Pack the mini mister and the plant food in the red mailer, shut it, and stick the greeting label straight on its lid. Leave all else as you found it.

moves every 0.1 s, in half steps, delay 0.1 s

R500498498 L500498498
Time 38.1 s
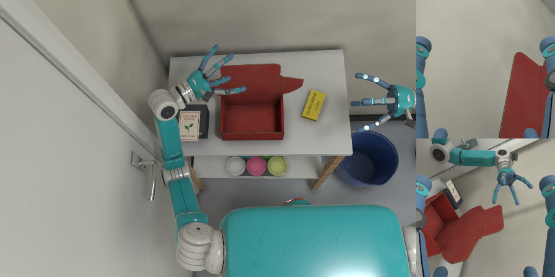C570 R565725349400507503501464593126t500427623i572500623m500572623r428500623e646767299 L478715377586506551550515415126t500573623i573500623m500427623r427500623e428773313

L517508478496504499500
L544524446491510493500
L559534426487512492500
L563540424485514492500
R500496498 L564546430485514492500
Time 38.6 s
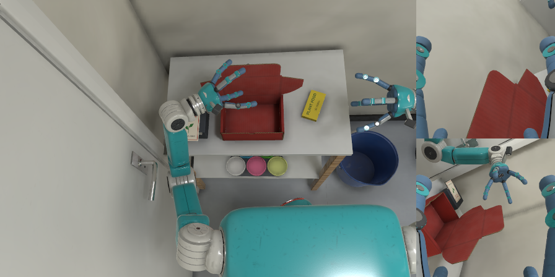C570 R565725348400507503501464593126t500427623i572500623m500572623r428500623e646767299 L487721365589506545544506411126t500573623i573500623m500427623r427500623e431779309

L565552436485514492500
L565560440485514492500e544550446
L564564446485514494500e545548442
L566566447485516494500
L566568449485516494500
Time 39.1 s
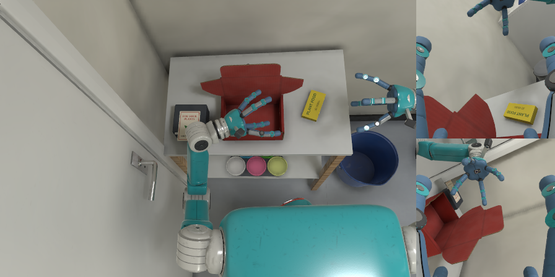C570 R565725349400507503500464593126t500427623i572500623m500572623r428500623e646767299 L505737349595504532532490406126t500573623i573500623m500427623r427500623e441793295

L548550462489510495500
L520520481494504499500
L503502496498502500500
hold
hold
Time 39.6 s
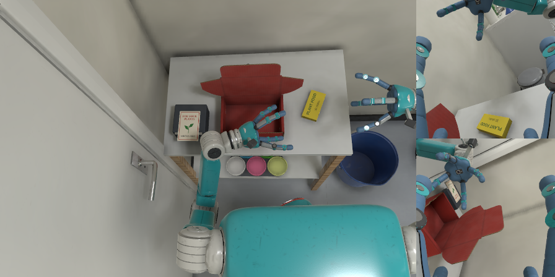C570 R565725349400507503501464593126t500427623i572500623m500572623r428500623e646767299 L513746342597503525525482405126t500573623i573500623m500427623r427500623e447799285

R500494498 L498492498
R500484498e496490500 L498482498e478482503
R500468498e492476499 L500470500e464464502
R500456496e492466499 L500458498e464452502
R500448498e494458503 L500448498e467448508
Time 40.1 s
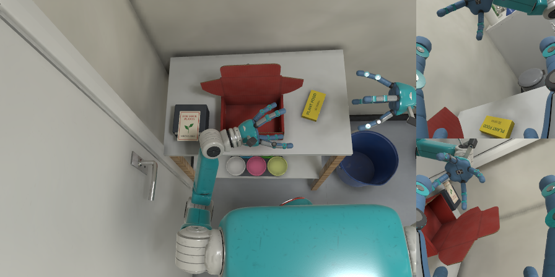C570 R565720348400507503500464593126t500427623i572500623m500572623r428500623e645764299 L513741342597504525525482405126t500573623i573500623m500427623r427500623e443795286

R500446500e497456504 L500446498e471446510
R500454498e496460500 L500454500e478450503
R500454498e496460499 L500454500e480450500
R502456498e496460499 L500456498e482452500
R500458498e498462498 L500458498e484454500
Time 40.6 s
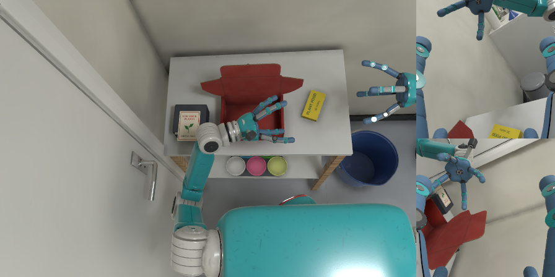C570 R565707348400507503501464593126t500427623i572500623m500572623r428500623e644752300 L513728342597503525525482405126t500573623i573500623m500427623r427500623e436780288

R500458500e498462498 L500458500e484454500
R500458500e498462498 L500458498e486454498
R500458498e498462498 L500458498e484454498
R500458498e498462498 L500458498e484454500
R500460498e498464498 L500460500e484452500
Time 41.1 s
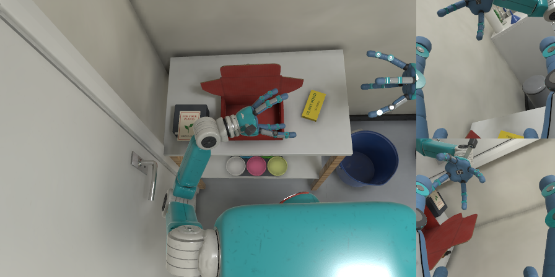C570 R565696348400507503501464593126t500427623i572500623m500572623r428500623e643742300 L513717342597503525525482405126t500573623i573500623m500427623r427500623e431767288

R500460498e496464499 L500460500e482452500
R500464498e496466497 L500464498e479452497
R500476498e495476495 L500476498e479462495
R500490498 L500490498e483480496
Le490494499
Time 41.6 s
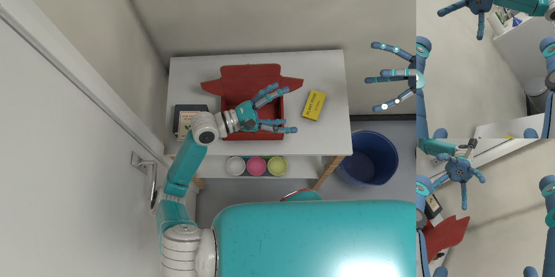C570 R565688348400507503501464593126t500427623i572500623m500572623r428500623e642732299 L513709342597503525525482405126t500573623i573500623m500427623r427500623e426754288

hold
hold
hold
hold
Le526514495
Le551526490
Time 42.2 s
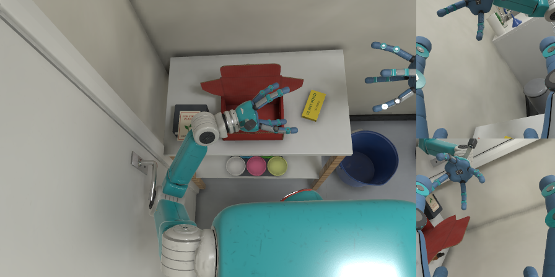C570 R565688348400507503501464593126t500427623i572500623m500572623r428500623e642732299 L514709342597503525525482405126t500573623i573500623m500427623r427500623e425754288

Le563528486
Le565524488
Le567520488
L500498498e549514492
hold
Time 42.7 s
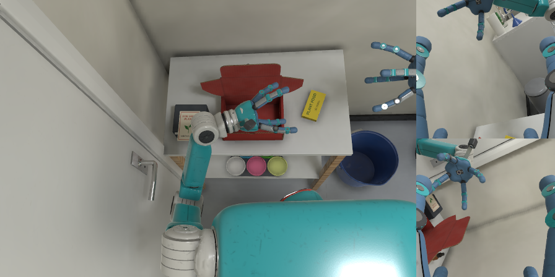C570 R565688348400507503501464593126t500427623i572500623m500572623r428500623e642732299 L513709342597503525525482405126t500573623i573500623m500427623r427500623e442760285

L500496498
hold
hold
hold
B504500497
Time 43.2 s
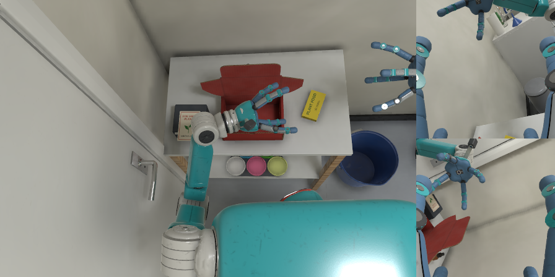C570 R565688348400507503501464593126t500427623i572500623m500572623r428500623e642732299 L513709342597504525525482405126t500573623i573500623m500427623r427500623e444761285

B517500488
B532499476
L503502512 B542499468
B543500467
R500496496 B535499472
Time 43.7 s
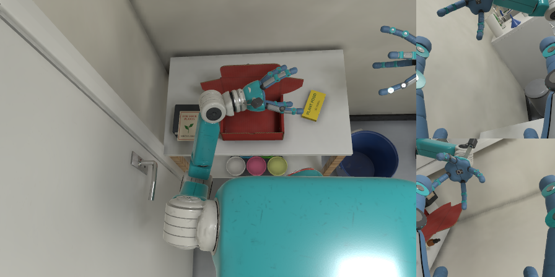C570 R572689361401507510507464593126t500427623i572500623m500572623r428500623e645732305 L520709358598504519519482403126t500573623i573500623m500427623r427500623e446761301

B520498487
B506497505
R497494490 B499496517
B496497525
L498498500 B493497534
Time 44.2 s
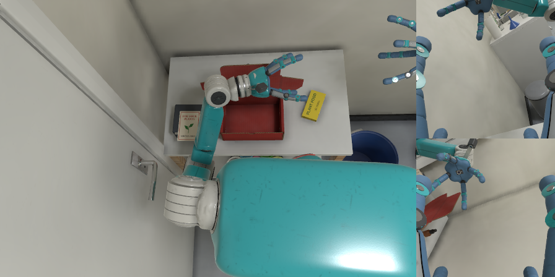C570 R574688366401507512508464593126t500427623i572500623m500572623r428500623e647732309 L522709364598504517517482403126t500573623i573500623m500427623r427500623e448761313

B490498542
R498498498 B489499549
B487501556
B486502565
R498496500 L498498500 B485504574
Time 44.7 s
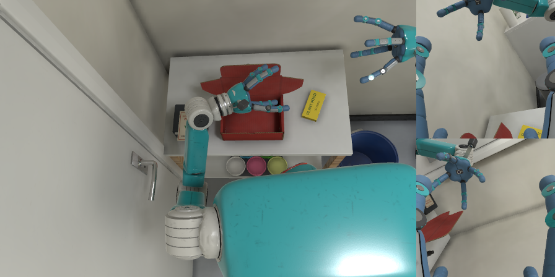C570 R557689367400507494491464593126t500427623i572500623m500572623r428500623e640732324 L506709356594504534534482408126t500573623i573500623m500427623r427500623e443761295

B484505580
R500498500 B484507586
B484508592
R498498500 L498498500500498500500 B485510594
B486512595
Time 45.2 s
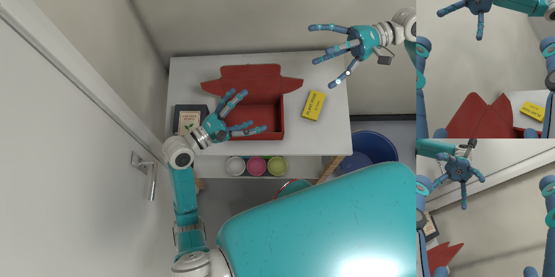C570 R534688364405507470469464588126t500427623i572500623m500572623r428500623e625732342 L488709341583504556556482419126t500573623i573500623m500427623r427500623e442761266

B487513592
B488515588
B491517582
B493518572
B495519557
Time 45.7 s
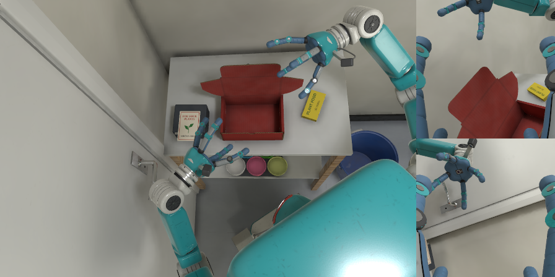C570 R513688357415507448449464578126t500427623i572500623m500572623r428500623e606732357 L473709323566504575574482435126t500573623i573500623m500427623r427500623e446761239

R502498502 B497520541
R504498501 L504496501500502500500 B500522525
hold
hold
hold
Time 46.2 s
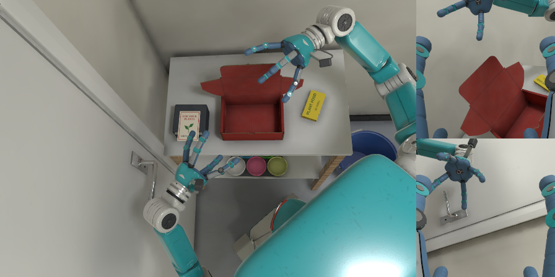C570 R503689355420507440442464573126t500427623i572500623m500572623r428500623e595732364 L467709317560504580579482442126t500573623i573500623m500427623r427500623e450761229

R505496495
hold
hold
L502498500
hold
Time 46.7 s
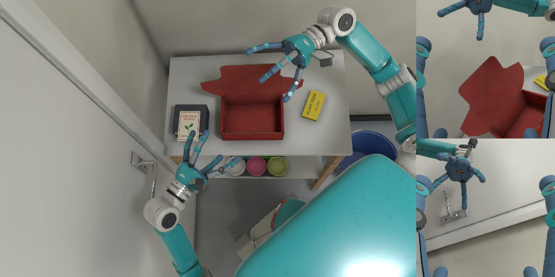C570 R504689355420507440442464573126t500427623i572500623m500572623r428500623e595732364 L467709317560504580579482442126t500573623i573500623m500427623r427500623e450761229

hold
R506502501498502498500t500501500i499500500m500499500r501500500 B500500500
R533524520491508493500t500509500i491500500m500491500r509500500
R563546536482514488500t500512500i488500500m500488500r512500500
R576556547478518485500t500511500i489500500m500489500r511500500
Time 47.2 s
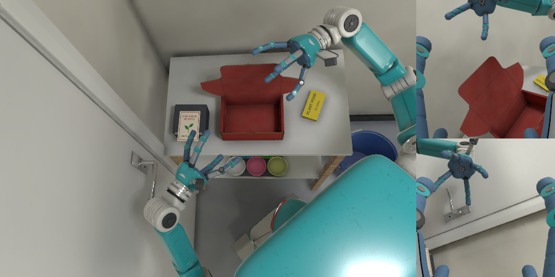C570 R509692357418507444444470577121t500433624i567500624m500567624r433500624e599733362 L467709317560504580579482441126t500573623i573500623m500427623r427500623e450761229

R573558549478518485500t500508499i490500499m500490499r510500499
R563556555476518485500t500506500i489500500m500489500r511500500
R554556562476518485500t500505500i489500500m500489500r511500500
R543558569476518487500t500505500i495500500m500495500r505500500
R532558577476518489500t500507500i496500500m500496500r504500500
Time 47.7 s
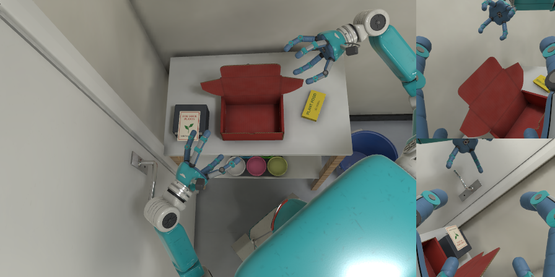C570 R526709373410509457456496590092t500445623i551500623m500551623r449500623e617738352 L468709317560504580579482441126t500573623i573500623m500427623r427500623e450761229

R524560582474518489500t500501500i499500500m500499500r501500500
R520558582474518489500t500504500i486500499m500486499r514500499
R518558580474520489500t500501500i498500500m500498500r502500500
R514560577476520489500t500506499i492500499m500492499r508500499
R504568564474520489500t500502500i505500500m500505500r495500500
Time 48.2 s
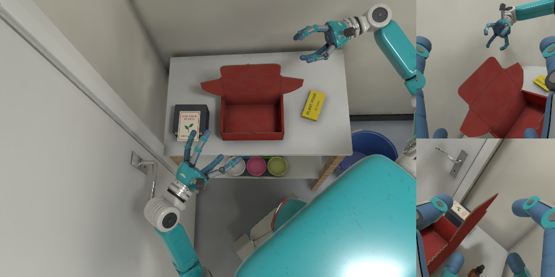C570 R532726396405509471474522594080t500450623i543500623m500543623r457500623e618738351 L468709317560504580579482441126t500573623i573500623m500427623r427500623e449761229

R492574551475518491500
R478580535475518493500
R466586522473520493500
R459590511473520495500
R454592506473520495500
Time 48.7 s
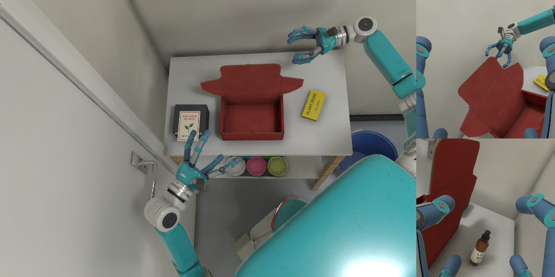C570 R527748408402511486492547588082t500452623i547500623m500547623r453500623e612742351 L468709317560504580579482441126t500573623i573500623m500427623r427500623e450761229

R454592504473520495500
R454594504475520495500
R454594504475520495500
R456586503475518497500
R472552501484512498500
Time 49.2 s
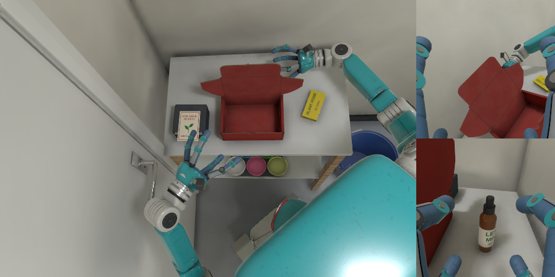C570 R514775409401513501509567574082t500452623i547500623m500547623r453500623e600751346 L468709317560504580579482441126t500573623i573500623m500427623r427500623e449761229

hold
hold
hold
hold
hold
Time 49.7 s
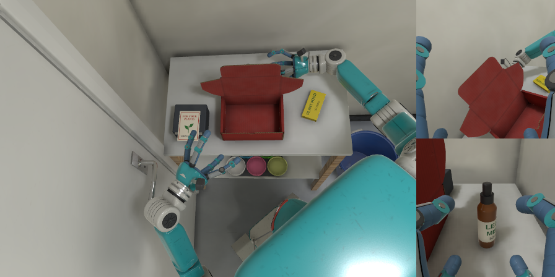C570 R511779409401514504512570570082t500452623i547500623m500547623r453500623e595752345 L468709317560504580579482441126t500573623i573500623m500427623r427500623e449761229

hold
R502494500
hold
hold
hold
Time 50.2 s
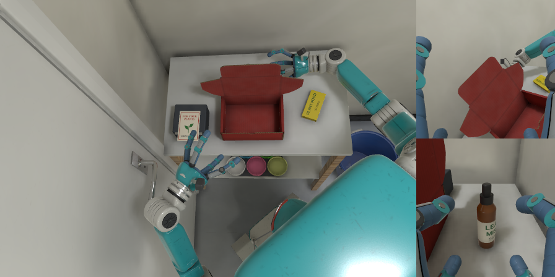C570 R512779410401514504513570570082t500452623i547500623m500547623r453500623e595752346 L468709317560504580579482441126t500573623i573500623m500427623r427500623e450761229

R478514501
R454530502
R444534501
R446534503
R452526502
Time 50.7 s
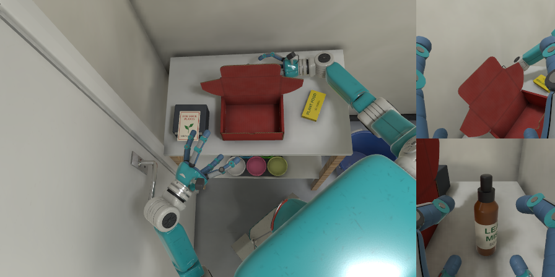C570 R502785410401514504512570570082t500452623i547500623m500547623r453500623e586751348 L467709317560504580579482442126t500573623i573500623m500427623r427500623e450761229

R458516501
R462510499
R468504500
R482500498
R494496499
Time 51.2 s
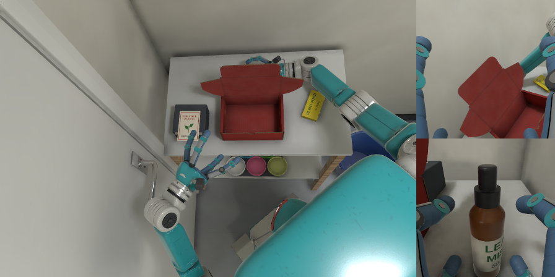C570 R491789411401514504512570570082t500452623i547500623m500547623r453500623e571746352 L467709317560504580579482441126t500573623i573500623m500427623r427500623e450761229

R500498498500498500500
Rt500504500i496500500m500496500r504500500
Rt500512500i488500500m500488500r512500500
Rt500512500i488500500m500488500r512500500
R504496500t500512500i488500500m500488500r512500500
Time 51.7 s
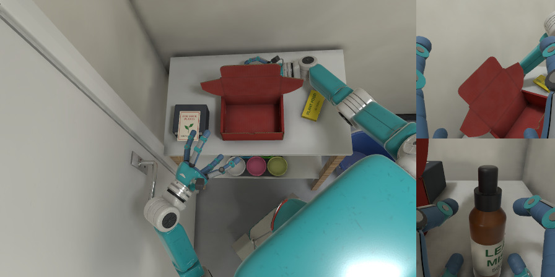C570 R491790411401514503512570570069t500459623i541500623m500541623r459500623e570744353 L467709317560504580579482441126t500573623i573500623m500427623r427500623e450761229

Rt500512500i488500500m500488500r512500500
Rt500512500i488500500m500488500r512500500
Rt500504499i495500499m500495499r505500499
Rt500505498i491500497m500491497r509500497
Rt500509496i487500495m500486495r513500495
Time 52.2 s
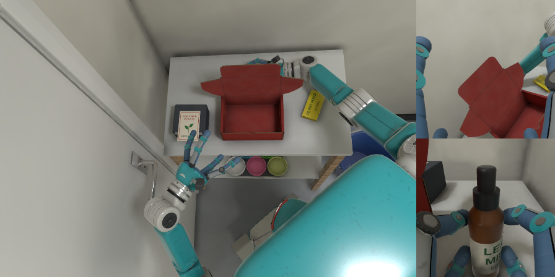C570 R491790411401514503512570570045t500471624i530500623m500530624r470500624e570744353 L467709317560504580579482441126t500573623i573500623m500427623r427500623e450761229

hold
Rt500508497
Rm500488496
hold
hold
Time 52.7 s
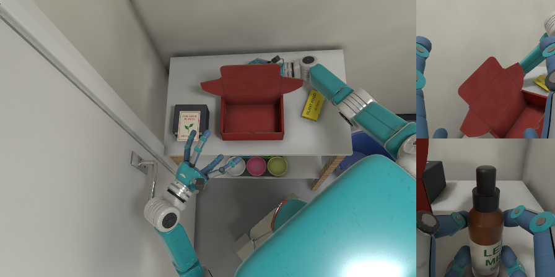C570 R491790411401514503512570570042t500473622i528500622m500528623r472500623e570744353 L467709317560504580579482441126t500573623i573500623m500427623r427500623e450761229

R500474500
R508452501502500498500
R550454496513498490500e595528482
R589470489524494483500
R609476484528492478500
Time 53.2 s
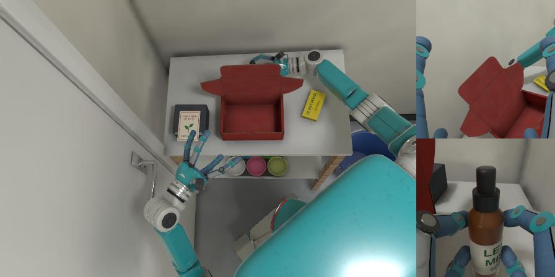C570 R498783410402519503515565575042t500473622i528500622m500528623r472500623e581749350 L467709317560504580579482441126t500573623i573500623m500427623r427500623e450761229

R607474485530492478500
R607476485530492478500
R607476487530492478500
R609478488530490478500
R607478487530490478500
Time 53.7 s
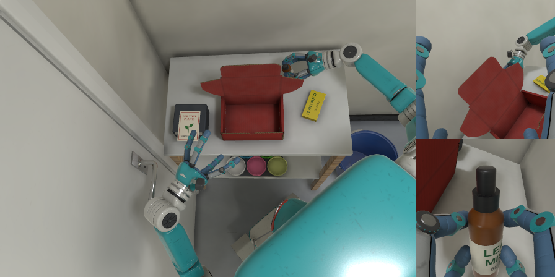C570 R528778407408539504520538590042t500473622i528500622m500528623r472500623e613747345 L468709317560504580579482441126t500573623i573500623m500427623r427500623e450761229

R598478480527490476500
R585476471527490476500
R561474456528490478500
R535476439527488476500e567452473
R508474422525484475500
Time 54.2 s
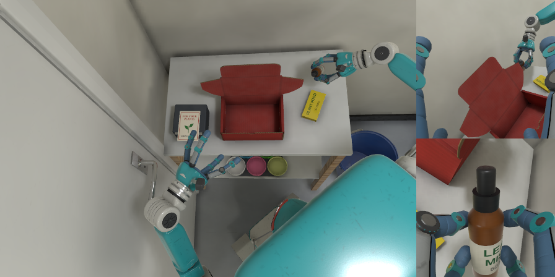C570 R551772398418557508516508598042t500473622i528500622m500528623r472500623e636737338 L468709317560504580579482441126t500573623i573500623m500427623r427500623e450761229

R486474407523482475500
R475474398521482477500
R469472399521482477500
R458476408521480475500
R447482428521480475500e466514536
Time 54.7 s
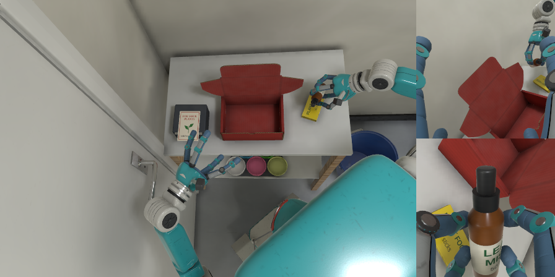C570 R546766372432572510498485599042t500473622i528500622m500528623r472500623e647724335 L468709317560504580579482441126t500573623i573500623m500427623r427500623e450761229

R432490454519480475500e434536555
R418496474517478474500
R404502494515476474500
R394506509513476474500
R389508514513476474500
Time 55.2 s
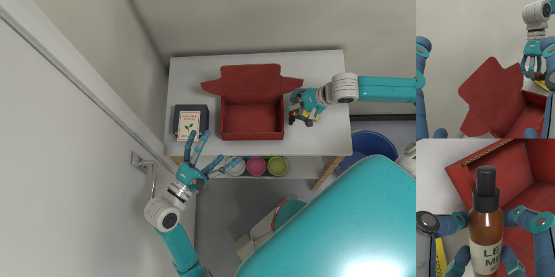C570 R525766364448585511473472592042t500473622i528500622m500528623r472500623e627731351 L468709317560504580579482442126t500573623i573500623m500427623r427500623e449761229

R389508514513476474500
R389508514513474476500
R389508514513474476500
R389508514515476476500
R399506513513478476500
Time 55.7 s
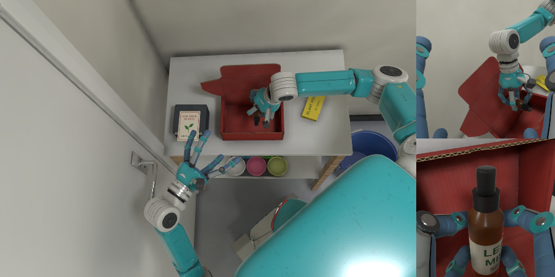C570 R495770368468594512445471579042t500473622i528500622m500528623r472500623e587733365 L468709317560504580579482442126t500573623i573500623m500427623r427500623e450761229

R438502508508486485500
R480498502
Rt500507498m499488496
Rm499488496
R501498496m499488496
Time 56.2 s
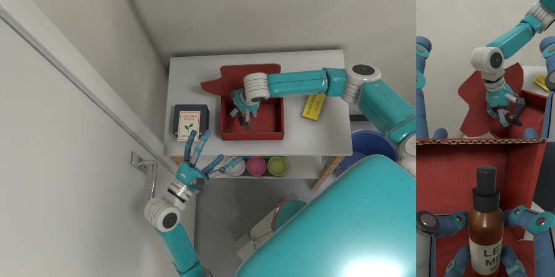C570 R484771370475596515436472572042t500473623i528500622m500528623r472500623e568729365 L468709317560504580579482442126t500573623i573500623m500427623r427500623e450761229

R506508487m499488496
R511522478m499488496
R508540483m499488496
R503554494m499488496
R502560500m499488496
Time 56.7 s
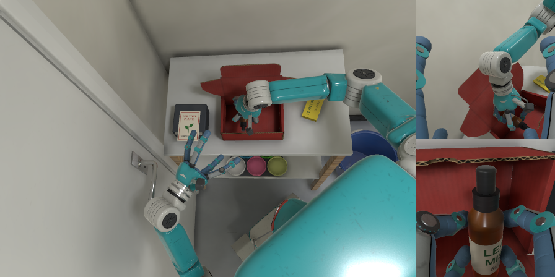C570 R485778367475596515436472572042t500473623i528500622m500528623r472500623e570732364 L468709317560504580579482442126t500573623i573500623m500427623r427500623e449761229

R500556500m499488496
R502546498t500505498i493500497m499487495r513500495
R500532498t500503499i495500499m498487495
R502524500m498488496r512500496
R502520500t500502499i497500499m499491497r509500497
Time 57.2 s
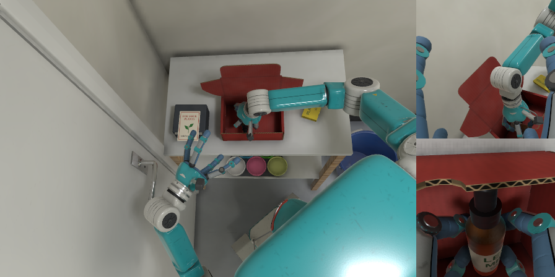C570 R485791367475596515436472572038t500476622i524500621m500528622r472500622e570737360 L467709317560504580579482442126t500573623i573500623m500427623r427500623e449761229

R502510498t500501499i499500499m499497499r503500499
R500500498t500499500i501500500m500501500r499500500
Rt500498500i502500500m500502500r498500500
Rt500496500i503500500m500503500r497500500
Rt500495500i505500500m500504500r496500500
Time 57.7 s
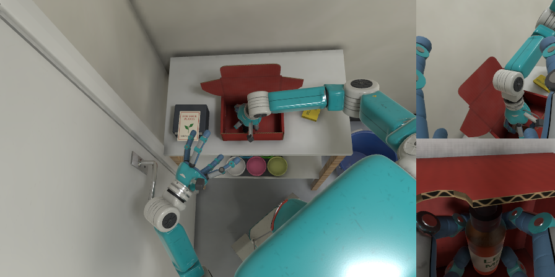C570 R485794367475596515436472572042t500474622i525500622m500530623r470500623e570738359 L467709317560504580579482442126t500573623i573500623m500427623r427500623e449761229

Rt500491501i509500501m500507500r493500500
Ri508500501m500505500r495500500
Rt500494501i507500501
hold
hold
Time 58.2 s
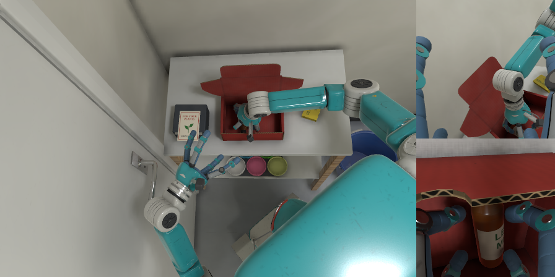C570 R485794367475596515436472572058t500465623i535500623m500536623r464500623e570738359 L467709317560504580579482442126t500573623i573500623m500427623r427500623e450761229

hold
hold
R502456500
R500412498
R500394498
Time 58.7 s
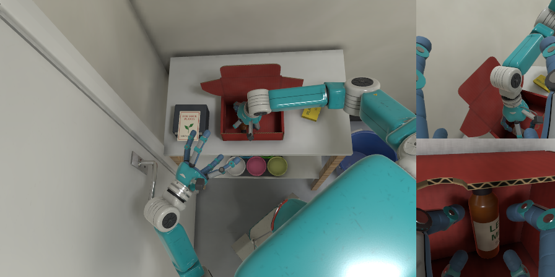C570 R485791367475596515436472572059t500464623i536500623m500537623r463500623e571737360 L467709317560504580579482442126t500573623i573500623m500427623r427500623e450761229

R507402495t500495500i505500500m500505500r496500500e501462528
R545430486500504500500t500487500i513500500m500513500r487500500
R586460477500506498500t500479500i521500500m500521500r479500500
R605472473500508498500t500481500i519500500m500519500r481500500
R607472471502508498500i513500500r487500500
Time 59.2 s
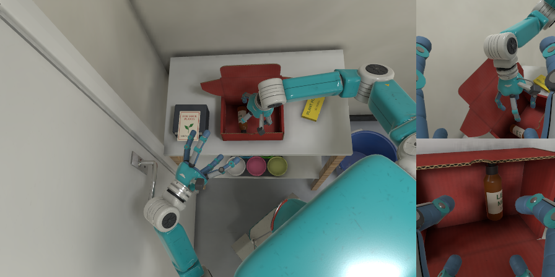C570 R497769364476596516438472574089t500448623i550500623m500551623r449500623e578731366 L467709317560504580579482441126t500573623i573500623m500427623r427500623e449761229

R605474471502508498500
R603476473500508498500
R602480479500510496500
R595490488501510496500
R587506505502512498500
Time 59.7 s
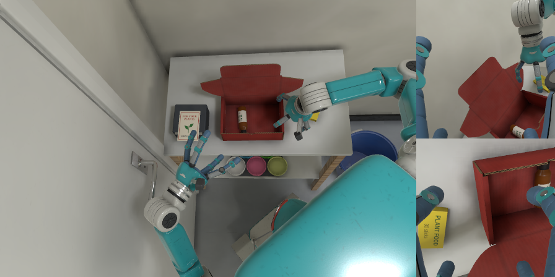C570 R526763357479596519445473579106t500440623i559500623m500559623r441500623e603729365 L468709317560504580579482441126t500573623i573500623m500427623r427500623e449761229

R580524524502516498500
R570542542501518496500
R563554555501520496500
R560562563503522496500
R556560562503520496500e538488479
